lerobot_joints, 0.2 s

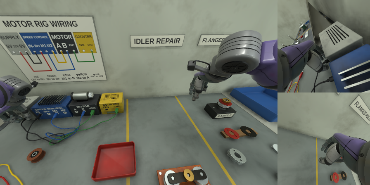R joints 152 75 -110 130 -112 90 -97, 456 -309 193, 0 0 -100, 87 -50 0, 26, tips 15 26 124, 23 67 125, 6 67 125, -10 40 66. L joints 125 49 -117 59 68 -80 105, 592 511 48, 0 0 -100, -1 -100 0, 25, tips 15 -27 124, 24 -66 125, 7 -67 126, -10 -40 66. Torso joints 398. Base. Camera 183 -16 443, 79 -15 -59, -18 -98 0
{"right_j1.pos": 152.2, "right_j2.pos": 74.6, "right_j3.pos": -110.3, "right_j4.pos": 130.2, "right_j5.pos": -112.4, "right_j6.pos": 89.8, "right_j7.pos": -96.8, "right_grip.pos": 27, "right_thumb_x.pos": 15.0, "right_thumb_y.pos": 25.7, "right_thumb_z.pos": 124.3, "right_index_x.pos": 23.3, "right_index_y.pos": 66.9, "right_index_z.pos": 124.8, "right_middle_x.pos": 6.1, "right_middle_y.pos": 67.2, "right_middle_z.pos": 125.2, "right_ring_x.pos": -10.0, "right_ring_y.pos": 40.3, "right_ring_z.pos": 66.2, "left_j1.pos": 124.8, "left_j2.pos": 48.8, "left_j3.pos": -117.4, "left_j4.pos": 58.7, "left_j5.pos": 68.3, "left_j6.pos": -79.9, "left_j7.pos": 105.3, "left_grip.pos": 26, "left_thumb_x.pos": 14.9, "left_thumb_y.pos": -26.9, "left_thumb_z.pos": 124.3, "left_index_x.pos": 23.9, "left_index_y.pos": -66.3, "left_index_z.pos": 125.2, "left_middle_x.pos": 6.7, "left_middle_y.pos": -66.7, "left_middle_z.pos": 125.5, "left_ring_x.pos": -10.1, "left_ring_y.pos": -40.1, "left_ring_z.pos": 65.7, "t1.pos": 398.5, "forward.pos": 0.0, "left.pos": 0.0, "turn_left.pos": 0.0}

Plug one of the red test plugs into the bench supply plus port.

{"right_j1.pos": 152.2, "right_j2.pos": 74.6, "right_j3.pos": -110.3, "right_j4.pos": 130.2, "right_j5.pos": -112.5, "right_j6.pos": 89.8, "right_j7.pos": -96.8, "right_grip.pos": 27, "right_thumb_x.pos": 15.1, "right_thumb_y.pos": 26.1, "right_thumb_z.pos": 124.2, "right_index_x.pos": 23.3, "right_index_y.pos": 66.8, "right_index_z.pos": 124.8, "right_middle_x.pos": 6.0, "right_middle_y.pos": 67.7, "right_middle_z.pos": 125.1, "right_ring_x.pos": -10.0, "right_ring_y.pos": 40.1, "right_ring_z.pos": 65.9, "left_j1.pos": 127.9, "left_j2.pos": 50.5, "left_j3.pos": -116.6, "left_j4.pos": 61.4, "left_j5.pos": 68.2, "left_j6.pos": -84.5, "left_j7.pos": 106.4, "left_grip.pos": 26, "left_thumb_x.pos": 14.9, "left_thumb_y.pos": -26.5, "left_thumb_z.pos": 124.7, "left_index_x.pos": 23.9, "left_index_y.pos": -66.3, "left_index_z.pos": 125.1, "left_middle_x.pos": 6.6, "left_middle_y.pos": -66.8, "left_middle_z.pos": 125.5, "left_ring_x.pos": -10.1, "left_ring_y.pos": -39.9, "left_ring_z.pos": 65.3, "t1.pos": 398.5, "forward.pos": 0.0, "left.pos": 0.0, "turn_left.pos": 0.0}
